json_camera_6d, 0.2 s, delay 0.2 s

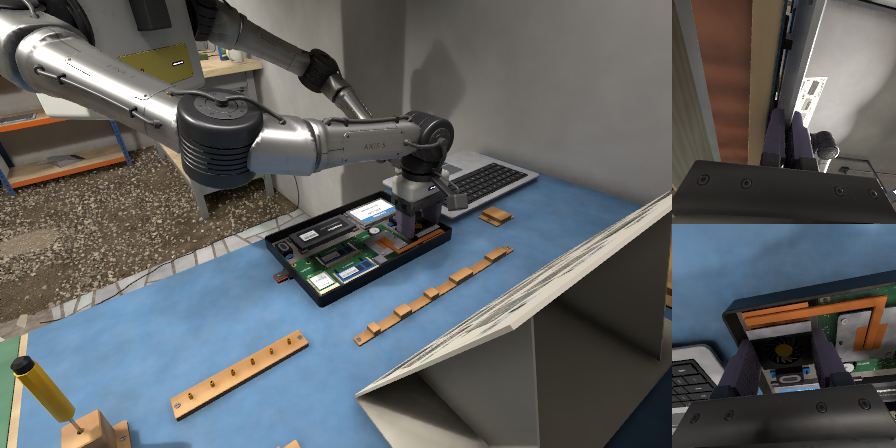R 159 -3 690, 7 84 54, -83 35 -44, 55. L 244 -154 943, 55 42 -72, -6 -84 -54, 5. Base. Camera 406, -7 -84 -54
{"right": {"position": [0.159, -0.003, 0.690], "rotation": [0.556, 0.420, -0.717, -0.828, 0.352, -0.436], "gripper": 0.055}, "left": {"position": [0.244, -0.154, 0.943], "rotation": [0.831, -0.345, 0.437, -0.064, -0.839, -0.541], "gripper": 0.005}, "base": [0.000, 0.000, 0.000]}

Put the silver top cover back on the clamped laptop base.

{"right": {"position": [0.160, 0.002, 0.692], "rotation": [0.557, 0.419, -0.717, -0.828, 0.352, -0.437], "gripper": 0.065}, "left": {"position": [0.244, -0.155, 0.942], "rotation": [0.831, -0.347, 0.435, -0.068, -0.839, -0.540], "gripper": 0.000}, "base": [0.000, 0.000, 0.000]}
